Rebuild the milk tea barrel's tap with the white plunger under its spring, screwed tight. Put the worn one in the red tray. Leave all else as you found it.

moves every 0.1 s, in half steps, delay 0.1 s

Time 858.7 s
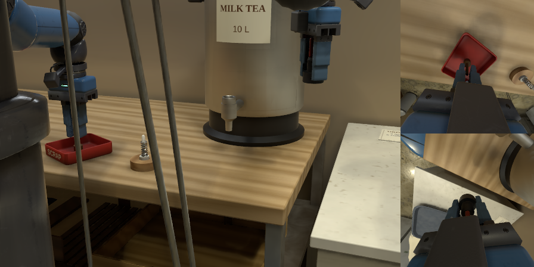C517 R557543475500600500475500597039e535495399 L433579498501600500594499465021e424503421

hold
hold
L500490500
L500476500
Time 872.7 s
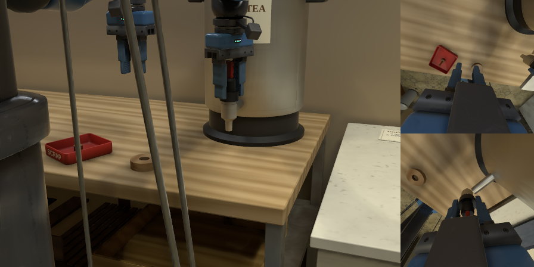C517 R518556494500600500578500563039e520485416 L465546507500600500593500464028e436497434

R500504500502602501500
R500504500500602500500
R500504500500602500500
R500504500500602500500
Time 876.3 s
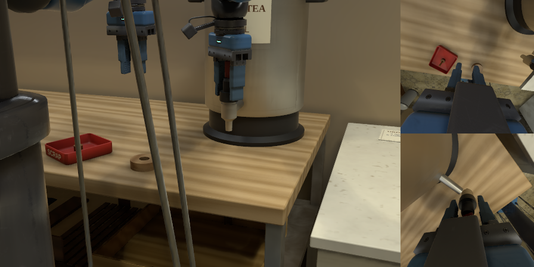C517 R518557494500600500558500418049e520486415 L465546508500600500593500464028e436497434

R500498500500396500500
R501500498500396500500
R500500500500396500500
R498498499500394500500
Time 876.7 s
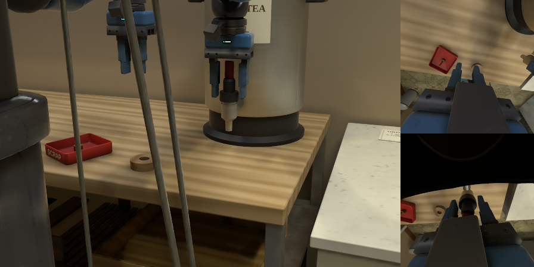C517 R518556494500600500599500484049e520486415 L465546508500600500593500464028e436497434

R498498499501394498500
R501498498501396498500
R500498500500396500500
R500498500500396500500
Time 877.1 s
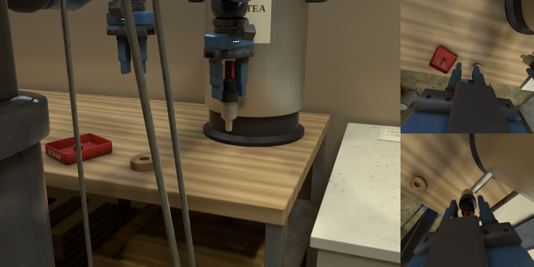C517 R517556494500600500585500552049e520486415 L465546508500600500593500464028e436497434

R500498500500396500500
R500500500500396500500
R500498500500394500500
R500498500500418500500
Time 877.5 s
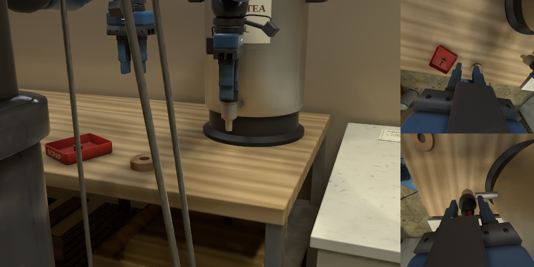C517 R517556494500600500512500599049e520486415 L465546508500600500593500464028e436497434

R500498500501462498500
hold
R501500498500500500500
R501500498500500500460
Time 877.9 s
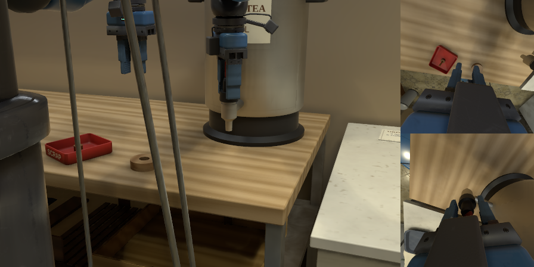C517 R517556494500600500475500597049e520486415 L465546508500600500593500464028e436497434

R500500500500500500460
R498500499500500500460
hold
R500500500500500500460
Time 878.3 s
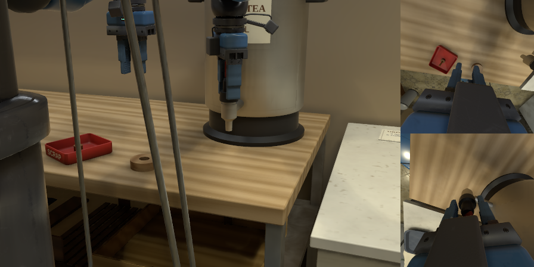C517 R518556494500600500475500597042e520486415 L465546508500600500593500464028e436497434

R500500500500500500490
R500500500500500500490
R500500500500500500490
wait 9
R500502500500546500500
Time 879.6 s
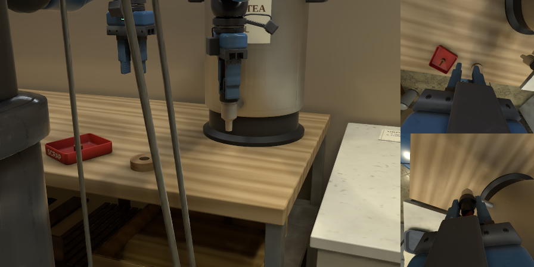C517 R517556494500600500475500597039e520486415 L465546508500600500593500464028e436497434

R500502500500590500500
R500502500500604500500
R500502500500604500500
R500502500500604500500
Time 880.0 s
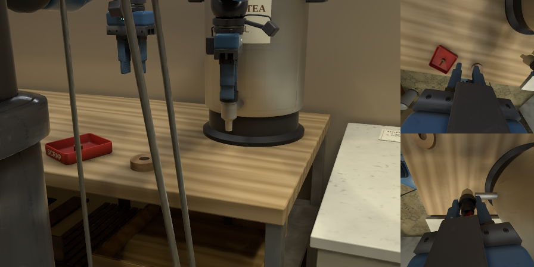C517 R517556494500600500528500596039e520485415 L465546508500600500593500464028e436497434

R500502500502604501500
R501502498502606501500
R501502498500606500500
R499502497500606500500
